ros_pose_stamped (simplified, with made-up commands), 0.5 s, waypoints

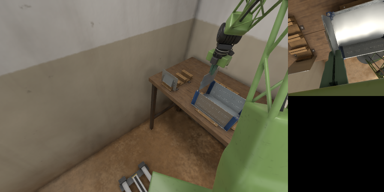R 745 9 211, 0 0 -100, -61 -79 0, 1. Camera 17 217 706, 66 19 -73, 28 -96 0
pose: {position: {x: 0.7445, y: 0.0087, z: 0.2105}, orientation: {x: -0.946, y: 0.323, z: -0.002, w: 0.001}}
gripper: {position: 0.0012}

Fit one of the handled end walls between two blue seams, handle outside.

pose: {position: {x: 0.7444, y: 0.0088, z: 0.1401}, orientation: {x: -0.946, y: 0.323, z: -0.001, w: 0.001}}
gripper: {position: 0.0000}
